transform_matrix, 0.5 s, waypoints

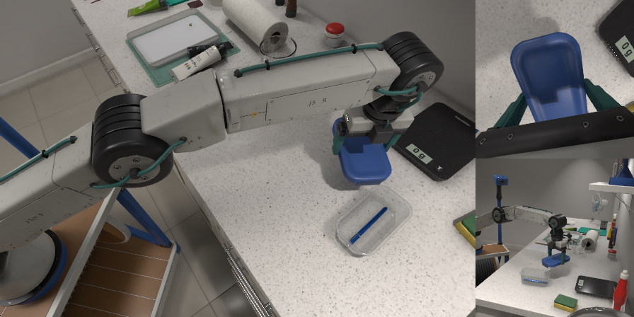R 978 327 100, -1 3 -100, 98 22 0, 97. Camera 817 -83 626, -16 53 -83, 98 20 -7
matrix: -0.217 0.976 -0.007 0.978 0.975 0.217 0.035 0.327 0.035 0.001 -0.999 0.100; gripper: 0.097

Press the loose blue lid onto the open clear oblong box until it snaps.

matrix: 0.340 0.940 0.002 0.999 0.940 -0.340 0.012 0.238 0.011 -0.002 -1.000 0.097; gripper: 0.080
